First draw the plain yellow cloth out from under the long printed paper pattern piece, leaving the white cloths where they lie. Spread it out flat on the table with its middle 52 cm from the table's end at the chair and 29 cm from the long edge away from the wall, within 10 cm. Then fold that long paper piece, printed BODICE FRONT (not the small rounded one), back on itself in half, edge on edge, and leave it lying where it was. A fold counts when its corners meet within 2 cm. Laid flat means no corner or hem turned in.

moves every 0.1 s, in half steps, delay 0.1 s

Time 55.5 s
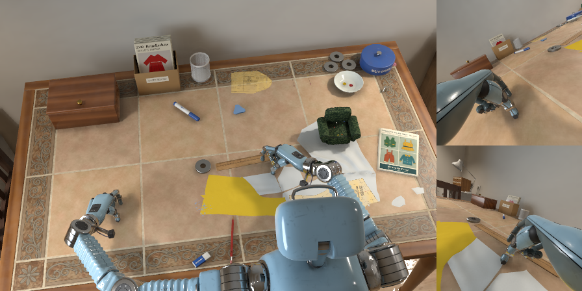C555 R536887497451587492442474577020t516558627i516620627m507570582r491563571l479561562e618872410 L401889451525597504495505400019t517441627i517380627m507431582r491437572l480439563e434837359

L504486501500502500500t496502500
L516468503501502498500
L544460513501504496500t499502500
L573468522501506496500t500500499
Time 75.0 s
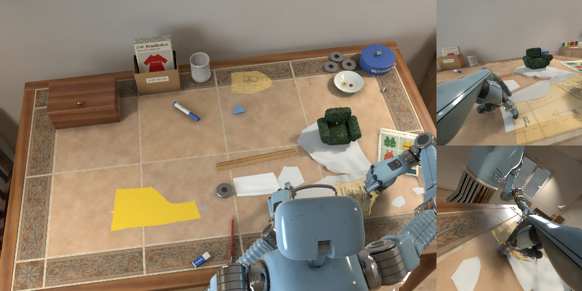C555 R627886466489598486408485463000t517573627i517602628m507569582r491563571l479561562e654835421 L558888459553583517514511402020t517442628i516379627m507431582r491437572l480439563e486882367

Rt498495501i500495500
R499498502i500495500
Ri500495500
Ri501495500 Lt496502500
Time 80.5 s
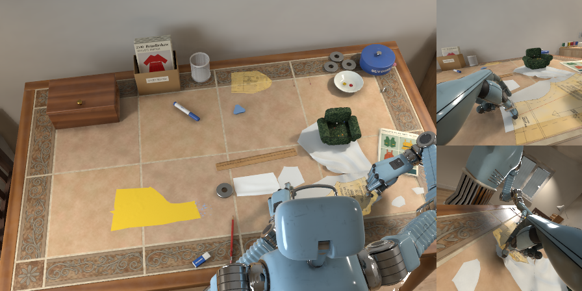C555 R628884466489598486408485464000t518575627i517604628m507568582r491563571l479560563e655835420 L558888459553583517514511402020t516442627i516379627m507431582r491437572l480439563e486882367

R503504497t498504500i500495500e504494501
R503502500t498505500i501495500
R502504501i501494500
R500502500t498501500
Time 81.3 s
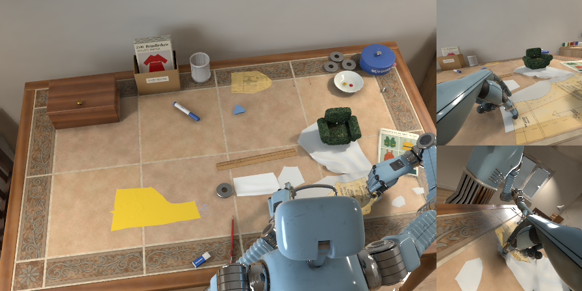C555 R628885465489598486408485464000t518581626i518595629m507570582r491563571l479560563e655834420 L558888459553583517514511402021t516443627i516379627m507431582r491437572l480439563e486882367

hold
Rt498502499i500496498
Rt499504498i501493497m500498497r500500498l501501497
Rt499507497i502490496m500499496r500500496l501500496
Rm500499496
Rm501499496r500500496l501500496
Rm501499496r500500496
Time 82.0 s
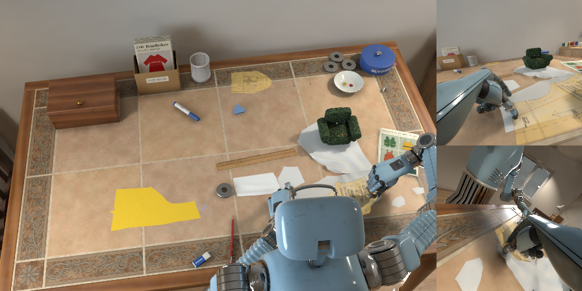C555 R628885465489598486408485464000t518581626i519595628m506569581r491562567l479560559e655834420 L558888459553583517514511402021t516443627i516379627m507431582r491437572l480439563e486882367

Rl501500497
Rr499500496l500500497 Lt496504499
Rr499500496l500500497
Rl500500497
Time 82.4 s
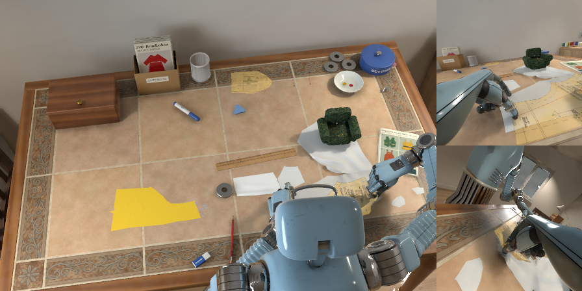C555 R628885465489598486408485464000t519581626i519595628m507569581r491562563l479561555e655834420 L558888459553583517514511402021t516443627i516379627m507431582r491437572l480439563e486882367

Rr500501497l500501497
R498496499l500501497
R493486496500502497500
R487474494502502494500r499502498
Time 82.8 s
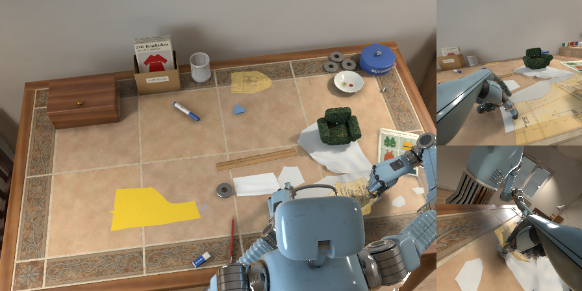C555 R628885465489598486408485464000t519581626i519595628m507569581r491563559l478562552e656834419 L558888459553583517514511402021t516443627i516379627m507431582r491437572l480439563e486882367

R482466493504502493500
R480462493504504493500
R480462493504504493500 Lt497503500
R481464492502504494500
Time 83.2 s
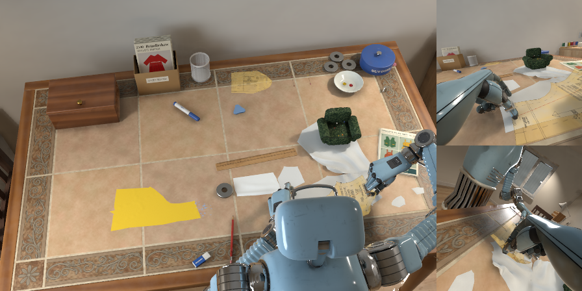C555 R624877464496599489406492466000t519580626i519595628m507569581r490564558l478562551e662831414 L558888459553583517514511402021t516443627i516379627m507431582r491437572l480439563e486882367

R484468494501504496500
R488476495501502496500i501490497
R493488499
hold
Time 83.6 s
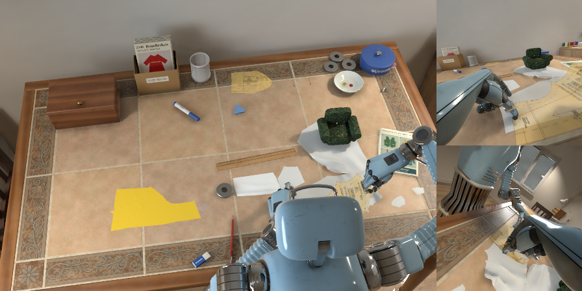C555 R621871463500600490406497467000t519580626i518595628m507569581r490564558l478562551e664828412 L558888459553583517514511402021t516443628i516379627m507432582r491437572l480439563e486882367

R500500500
Lt497502499
hold
Lt497501499
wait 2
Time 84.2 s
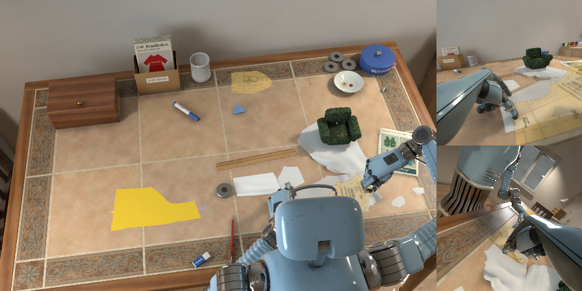C555 R621871463499600490406496467000t518580626i518595628m507569581r490564558l478562551e664828412 L558888459553583516514511402020t516442627i516379627m507431582r491437572l480439563e486882367

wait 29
Lt496503499
hold
hold
hold
hold
hold
hold
hold
hold
hold
hold
hold
hold
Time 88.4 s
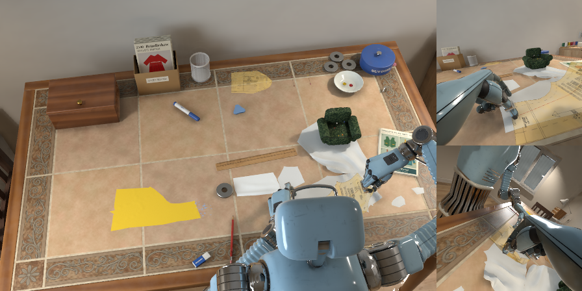C555 R621871463499600490406496467000t518580626i518595628m507569581r490564558l478562551e664828412 L558888459553583517514511402021t516443628i516379627m507432582r491437572l480439563e486882367

Lt497503500
hold
hold
hold
Lt497501499
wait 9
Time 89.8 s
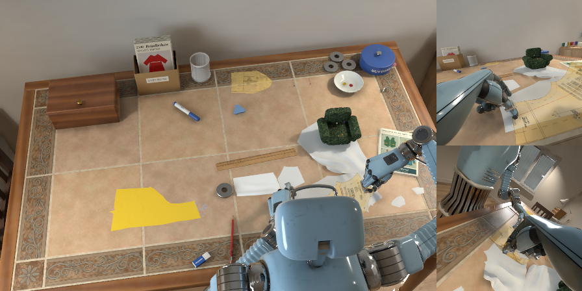C555 R621871463499600490406496467000t518580626i518595628m507569581r490564558l478562551e664828412 L558888459553583516514511402020t516442627i516379627m507431582r491437572l480439563e486882367

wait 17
Lt497503500
hold
hold
hold
hold
hold
Lt497501499
hold
hold
hold
hold
hold
hold
hold
hold
hold
Lt496502500
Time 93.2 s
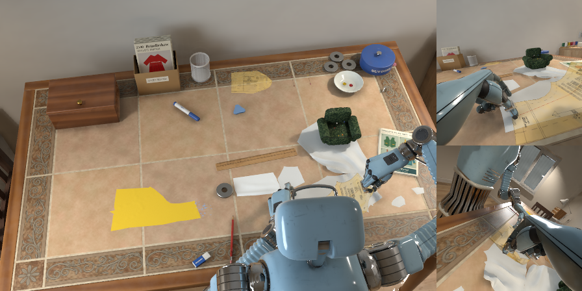C555 R621871463499600490406496467000t518580626i518595628m507569581r490564558l478562551e664828412 L558888459553583516514511402020t516442627i516379627m507431582r491437572l480439563e486882367

hold
hold
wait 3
R484492494502502494500
R466482487503504490500 Lt497501499
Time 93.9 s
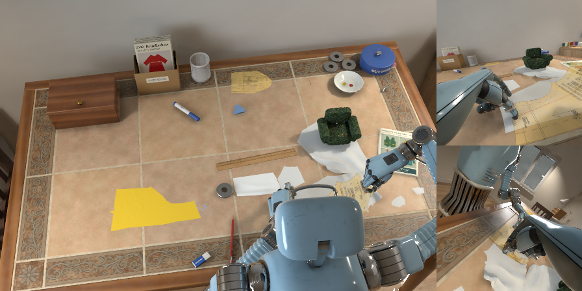C555 R621871463500600490405497467000t518580626i518595628m507569581r490564558l478562551e664828411 L558888459553583517514511402021t516443628i516379627m506432582r491437572l480439563e486882367

R454474480505506488500
R447472479506506487500
R443472478506506484500e512474492
R441476476506506484500e507472501
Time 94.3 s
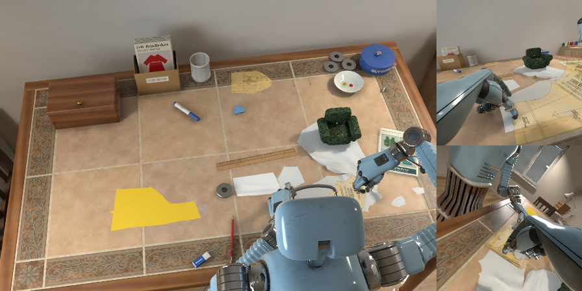C555 R611866459511599494405508471000t518580626i518595628m507569581r490564558l478562551e667823409 L558888459553583516514511402020t516442627i516379627m506431582r491437572l480439563e486882367

R438482477506508481500
R437486478505510478500
R434494478505510478500
R436500480507510477500
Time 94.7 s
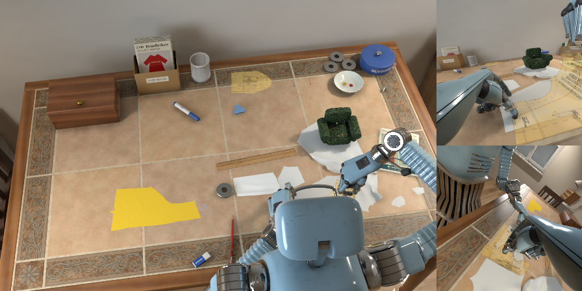C555 R599862454527596497406526478000t518580626i518595628m507569581r490564558l478562551e666820412 L558888459553583516514511402020t516442627i516379627m506431582r491437572l480439563e486882367

R439504479505508478500
R442508482504508480500 L496502499
R446514483504508480500 L483488499500504500500e469490508
R449518483506508481500 L466474497500510500500
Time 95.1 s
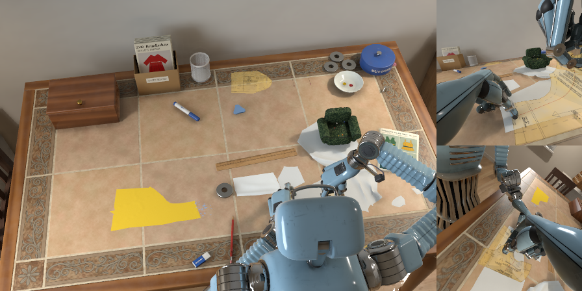C555 R587864450543590498411543485000t518580626i518595628m507569581r490564558l478562551e659821422 L558888459553583516514510401020t516442627i516379627m506431582r491437572l480439563e483881367

R450518484504508483500 L438470492502516501500t499501500
R453520484501508483500 L415474486500518500500t500501500
R458522485502506486500 L404478484500518500500
R462522486502504488500 L404478484500520500500e374410475
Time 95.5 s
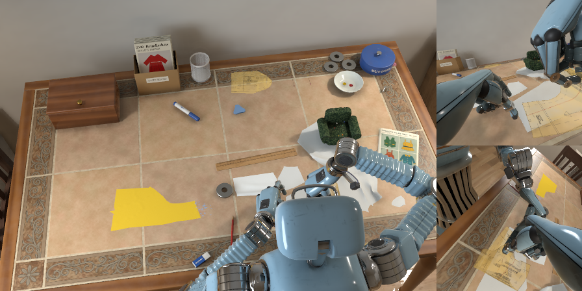C555 R577868447556583497417555491000t518580626i518595628m507569581r490564558l478562551e649824431 L543882457554584510502511401021t516443627i516379627m507431582r491437572l480439563e461870365

R468520488502502491500 L411478485500518500500e382394476
R471520491501500493500 L417482487500516500500e403392475
R474522491501500496500 L440488491498512499500
R475524492501502496500 L464492496498508499500
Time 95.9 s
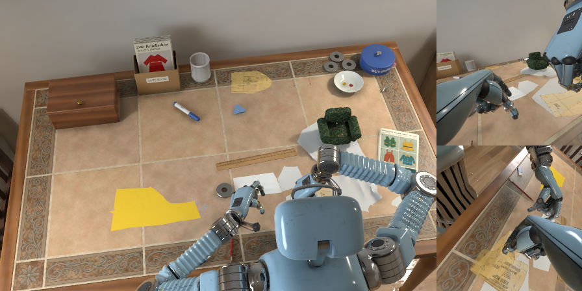C555 R571872445561579497421561493000t518580626i518595628m507569581r490564558l478562551e642826435 L526879454554584504491511401021t517443628i516379627m507431582r491437572l480439563e443853361

R477522491501502493500 L484496497
R477522491501502493500
R478524492502502494500
R480526493501502496500
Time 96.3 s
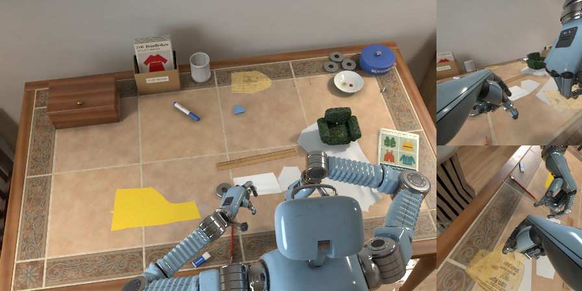C555 R565877443565576496424565495000t518580626i518595628m507569581r490564558l478562551e634830438 L521878453555584502487510401021t517443628i516379627m507431582r491437572l480439563e438846360

R480526493501500496500
R481522492501500496500
R488512495
hold
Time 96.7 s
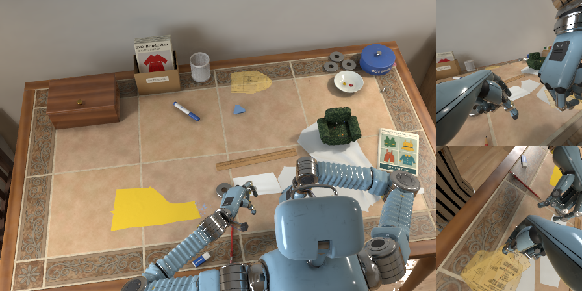C555 R561882441568573496427568495000t518580626i518595628m507569581r490564558l478562551e629833439 L521878453555584502487510401021t517443628i516379627m507431582r491437572l480439563e438846360

R500500500500500500500
hold
hold
hold
hold
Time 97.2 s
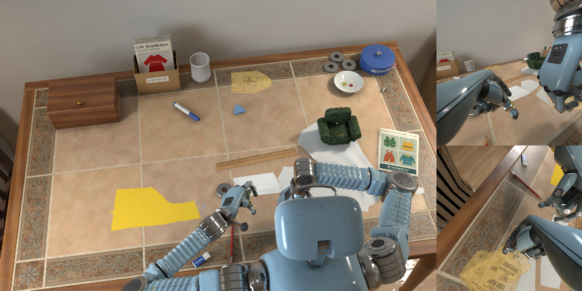C555 R561883441568573496427568495000t518580626i518595628m507569581r490564558l478562551e629833440 L521878453555584502487510401021t517443628i516379627m507431582r491437572l480439563e438846360

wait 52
R503498500
R516492500499496504500
R528482501499490510500
R538476501498488514500
R543474505496486515500
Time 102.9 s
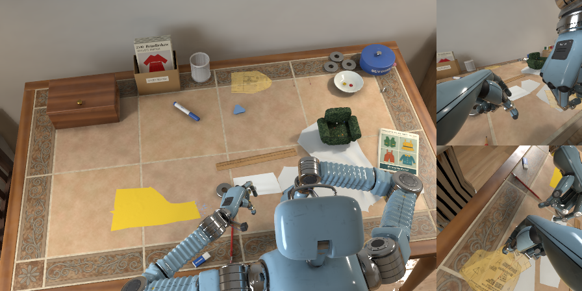C555 R564880442564577499424564492000t518580626i518595628m507569581r490564558l478562551e637831436 L521878453555583502487510401021t517443628i516379627m507431582r491437572l480439563e438846360

R545474506496486515500
R546474508497486516500 L502500501
R548474512497488516500 L513500503500496500500
R550474516494492516500 L526500506500492500500
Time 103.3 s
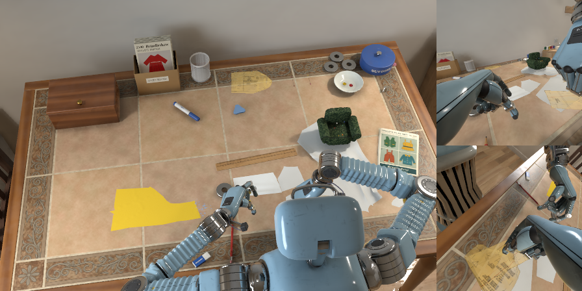C555 R574875443554584504418554482000t518580626i518595628m507569581r490564558l478562551e650826429 L521878453555584502488510401021t517443628i516379627m507431582r491437572l480439563e439848361

R548476520493492518500 L543504511502488501500
R549476523494492519500 L558506515502484501500
R550476524494492516500 L568504519500480500500
R549476523494494516500 L570504520500480500500
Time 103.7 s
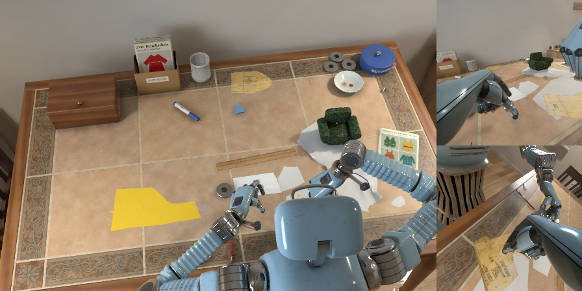C555 R584869448542591503412541474000t518580626i518595628m507569581r490564558l478562551e660822421 L532879456554584508498511401021t517443628i516379627m507431582r491437572l480439563e454865365

R540482518496494515500 L567504517500482500500
R531486513497496510500 L561502515500482500500
R518492507496498505500 L545502512500486500500
L528502508502492501500e537516513
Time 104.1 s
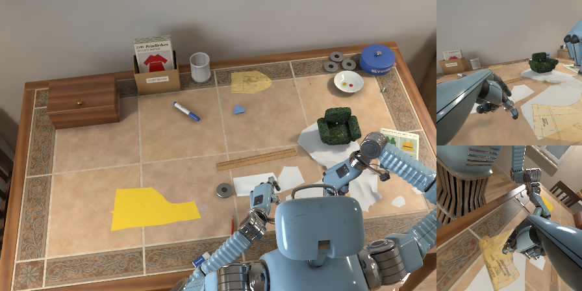C555 R592866451532595502410531470000t518580626i518595628m507569581r490564558l478562551e663820416 L546879460553583515512510401021t517443628i516379627m507431582r491437572l480439563e474877370

L512502502
R498500499501500498500 L503500500
hold
hold
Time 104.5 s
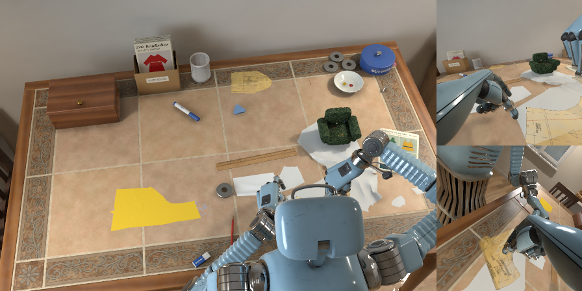C555 R592866451532595502410531469000t518580626i518595628m507569581r490564558l478562551e663820417 L548880461552584517514511402021t517443628i516379627m507431582r491437572l480439563e475877371

hold
L511510496501500493500
L523522491500502487500
L529530488502502486500
